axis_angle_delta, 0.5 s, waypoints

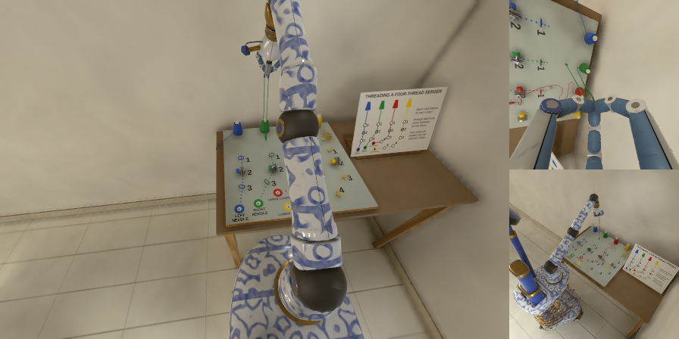R 710 17 1149, 42 4 -91, 88 -28 39, 0, tips 0 -6 135, 5 4 135, -6 4 135. Base. Head -6 51. Camera 15 142 1456, 62 -7 -78, -11 -99 0

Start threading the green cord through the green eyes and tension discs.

gripper: 0.0; thumb: 0.0 0.7 -0.4; index: -0.9 -0.6 -0.7; middle: 0.8 -0.4 -0.6
base: 0.0 0.0 0.0
head: 0.1 0.0
